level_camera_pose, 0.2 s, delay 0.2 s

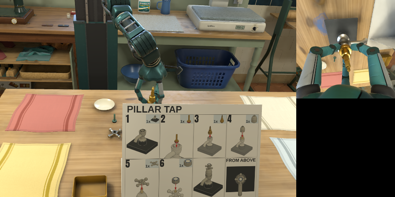R 53 564 840, 4 99 -10, -47 -7 -88, 33, tips 0 -25 152, 21 12 152, -22 13 152. Base. Camera 716, 4 55 83, 100 -7 0
R513641460504599490453493412033t500500500i500500500m500500500 B500500500

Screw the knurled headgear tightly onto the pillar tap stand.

R513641460505599490453493412014t500512495i484491492m516491493
